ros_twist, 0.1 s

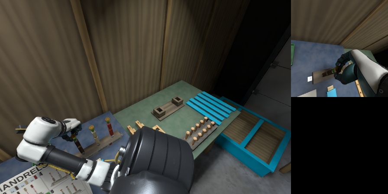R 426 -376 1007, 1 0 -100, 19 -98 0, 19, tips 15 29 124, 24 63 125, 6 62 126, -10 43 56, -22 42 51. Base. Head -79 40. Camera 8 -88 1559, 15 -75 -64, -98 -20 0

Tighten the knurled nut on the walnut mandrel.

twist: {linear: {x: 0.000, y: 0.000, z: 0.000}, angular: {x: 0.00, y: -0.01, z: 1.82}}
gripper: {position: 0.028}
thumb: {thumb_x: -0.001, thumb_y: -0.017, thumb_z: 0.001}
index: {index_x: -0.002, index_y: 0.027, index_z: 0.001}
middle: {middle_x: -0.002, middle_y: 0.030, middle_z: -0.004}
ring: {ring_x: 0.000, ring_y: 0.000, ring_z: 0.000}
little: {little_x: 0.000, little_y: 0.000, little_z: 0.000}
cmd_vel: {linear: {x: 0.000, y: 0.000}, angular: {z: 0.00}}
head: {pan: 0.00, tilt: 0.00}
